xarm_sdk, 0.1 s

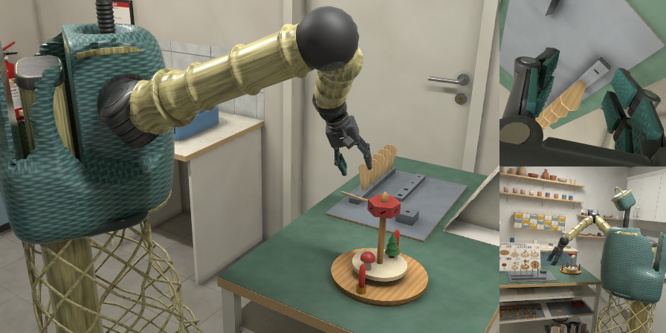R 685 -198 1035, 44 6 -90, -78 53 -34, 62. Base. Camera -107 -1533 1667, 31 87 -39, 94 -34 -2
arm.set_servo_cartesian([685.4, -197.9, 1034.6, -159.1, 16.3, -118.1])
arm.set_gripper_position(470)
base.move(0.0, 0.0, 0.0)

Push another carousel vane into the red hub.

arm.set_servo_cartesian([707.7, -171.0, 1027.3, -164.8, 29.3, -127.3])
